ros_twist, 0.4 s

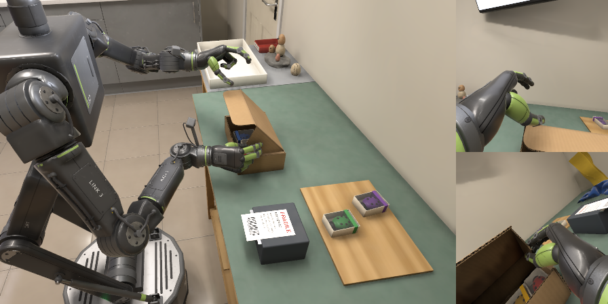R 533 -87 942, 91 37 -17, 41 -87 29, 2, tips 16 37 125, 23 56 126, 6 52 124, -10 43 56, -22 42 51. L 519 116 1094, 72 -52 -47, -69 -41 -60, 75, tips 15 -2 124, 23 -92 125, 7 -92 125, -10 -40 66, -22 -39 60. Base. Camera 323 -775 1516, 14 76 -64, 98 -18 0

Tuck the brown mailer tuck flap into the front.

right_twist: {linear: {x: 0.000, y: -0.001, z: 0.000}, angular: {x: 0.00, y: 0.00, z: 0.00}}
right_gripper: {position: 0.000}
right_thumb: {thumb_x: 0.000, thumb_y: 0.000, thumb_z: 0.000}
right_index: {index_x: 0.000, index_y: 0.000, index_z: 0.000}
right_middle: {middle_x: -0.002, middle_y: 0.003, middle_z: 0.002}
right_ring: {ring_x: 0.000, ring_y: 0.000, ring_z: 0.000}
right_little: {little_x: 0.000, little_y: 0.000, little_z: 0.000}
left_twist: {linear: {x: 0.013, y: -0.217, z: 0.011}, angular: {x: 0.62, y: 0.21, z: -0.28}}
left_gripper: {position: 0.075}
left_thumb: {thumb_x: 0.000, thumb_y: 0.000, thumb_z: 0.000}
left_index: {index_x: 0.000, index_y: 0.000, index_z: 0.000}
left_middle: {middle_x: 0.000, middle_y: 0.000, middle_z: 0.000}
left_ring: {ring_x: 0.000, ring_y: 0.000, ring_z: 0.000}
left_little: {little_x: 0.000, little_y: 0.000, little_z: 0.000}
cmd_vel: {linear: {x: 0.000, y: 0.000}, angular: {z: 0.000}}
